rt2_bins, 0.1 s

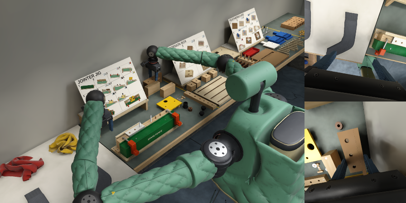R 993 -287 115, 0 1 -100, 100 -1 0, 50. L 599 450 273, 0 0 -100, 0 -100 0, 110. Base. Camera -410 1044 1264, 60 -56 -58, -70 -72 -3

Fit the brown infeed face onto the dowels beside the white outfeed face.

0 128 129 143 128 128 128 171 128 128 128 128 128 128 0 128 128 128
